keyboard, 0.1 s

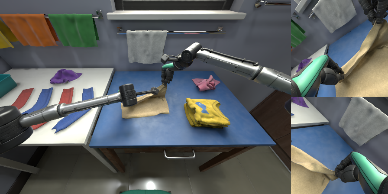R 107 361 468, -9 99 -10, -35 6 93, 0, tips 16 40 125, 22 49 125, 5 47 126, -13 47 122, -27 49 109. L -75 419 378, -4 99 14, 24 15 -96, 0, tips 15 -40 125, 21 -50 125, 2 -49 124, -13 -47 122, -28 -49 109. Base. Head 0 33. Camera 1218, 0 71 70, 100 0 0

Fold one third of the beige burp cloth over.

R> d1 f1 s1 L> a3 r5 w4 e1 l1
